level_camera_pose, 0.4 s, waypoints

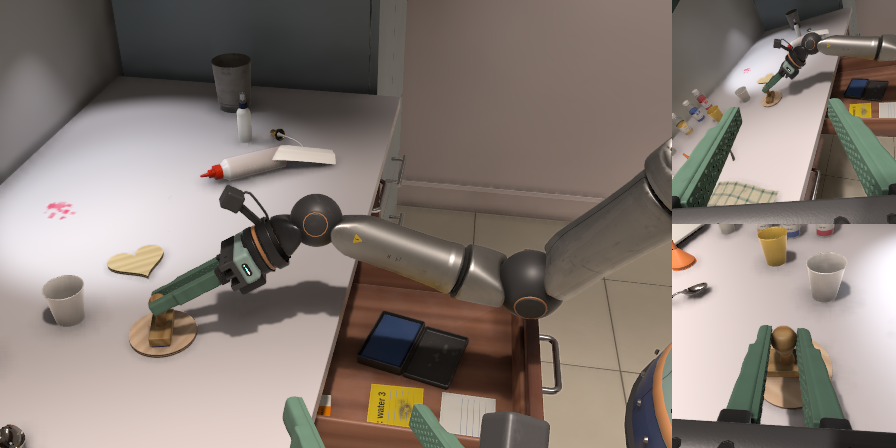R -228 628 768, -89 43 -18, -10 19 98, 22. L 16 389 349, -27 26 93, 94 29 19, 80. Camera 815, 0 55 83, 100 0 0
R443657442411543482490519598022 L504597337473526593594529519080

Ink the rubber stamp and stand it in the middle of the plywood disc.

R443658442412544482490519598062
